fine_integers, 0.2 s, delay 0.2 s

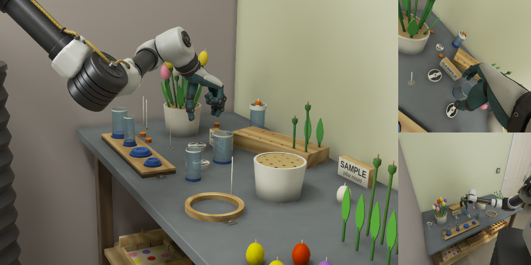R 443 -517 130, -1 -2 -100, 84 -54 0, 65, tips 15 7 125, 24 87 126, 6 87 125, -10 40 66, -22 39 59. Base. Camera -975 -1005 523, 90 32 -29, 34 -94 1
44268,-51661,12995,27521,14940,-325,6545,1474,662,12455,2392,8724,12564,627,8692,12496,-978,4048,6649,-2169,3947,5910,0,0,0

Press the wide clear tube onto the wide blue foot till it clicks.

44443,-57090,10655,29055,12080,-27,6557,1479,663,12456,2390,8742,12563,623,8710,12498,-1035,4039,6660,-2147,3944,5882,6,-23,-1
